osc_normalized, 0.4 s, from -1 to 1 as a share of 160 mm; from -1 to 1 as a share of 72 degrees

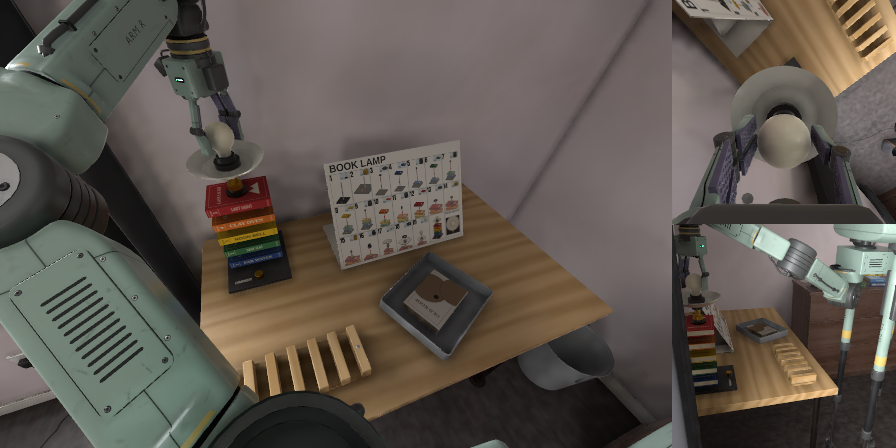R 789 28 376, 0 0 -100, -76 65 0, 68. Base. Head -20 44. Camera 233 -27 623, 68 -24 -70, -33 -94 0

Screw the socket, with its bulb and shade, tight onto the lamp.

[-0.002, -0.001, 0.001, 0.002, -0.001, 0.655, -0.13, 0.000, 0.000, 0.000, 0.000, 0.000]
